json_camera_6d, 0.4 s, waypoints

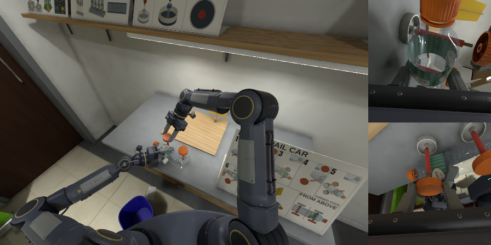R -83 70 696, -47 81 34, 59 58 -56, 47. L -71 164 714, 89 -10 44, 18 -82 -55, 57. Base. Camera 679, 0 -70 -72
{"right": {"position": [-0.083, 0.070, 0.696], "rotation": [0.654, 0.064, 0.753, 0.592, 0.577, -0.563], "gripper": 0.047}, "left": {"position": [-0.071, 0.164, 0.714], "rotation": [-0.411, -0.568, 0.713, 0.181, -0.817, -0.547], "gripper": 0.057}, "base": [0.000, 0.000, 0.000]}

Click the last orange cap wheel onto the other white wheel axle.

{"right": {"position": [-0.083, 0.074, 0.700], "rotation": [0.655, 0.057, 0.753, 0.592, 0.581, -0.559], "gripper": 0.037}, "left": {"position": [-0.071, 0.164, 0.714], "rotation": [-0.411, -0.568, 0.713, 0.181, -0.817, -0.547], "gripper": 0.048}, "base": [0.000, 0.000, 0.000]}
